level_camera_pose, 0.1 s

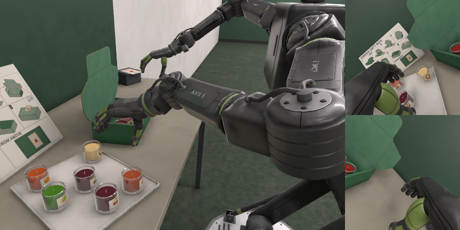R -90 323 1180, -33 94 -5, -93 -33 -16, 75, tips 15 2 125, 21 92 125, 4 92 125, -12 92 122, -27 91 109. L -134 328 589, -31 94 12, 88 34 -33, 75, tips 15 -2 124, 21 -92 126, 4 -92 126, -12 -92 122, -27 -94 107. Base. Camera 1257, 1 42 91, 100 -2 0
R478581545467594495407467484075t500500500i500500500m500500500r500500500l500500500 L466582397469594512588534467075t500500500i500500500m500500500r500500500l500500500 B500500500

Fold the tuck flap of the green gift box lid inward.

R478581547467594495407467484075l499503499 L466582399469594512588533467075i500499500m500499500 B511463536
